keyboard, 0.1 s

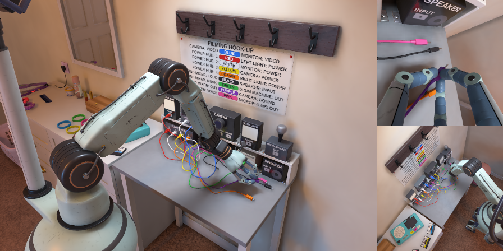R 238 796 907, 71 68 -19, 11 -37 -92, 7, tips 0 -13 146, 7 4 144, -12 7 146. Base. Camera 863, -2 51 86, 100 4 0

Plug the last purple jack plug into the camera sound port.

> a8 r5 w9 q4 x7
